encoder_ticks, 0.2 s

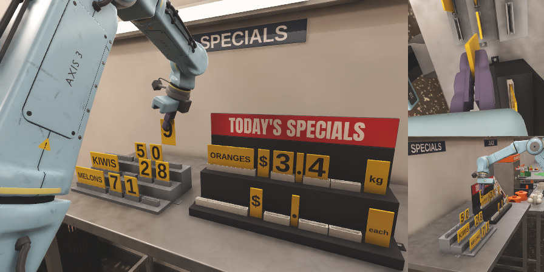R joints -11 26 -4 87 7 79 65, 578 163 247, 0 43 -90, 100 -1 0, 3. Torso joints 497. Base. Camera 30 -233 357, 87 44 -22, 44 -90 -3
1920,2339,2008,3036,2128,2945,2783,3,497,0,0,2048

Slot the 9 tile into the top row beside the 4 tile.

1983,2330,2000,3046,2112,2984,2706,0,497,0,0,2048
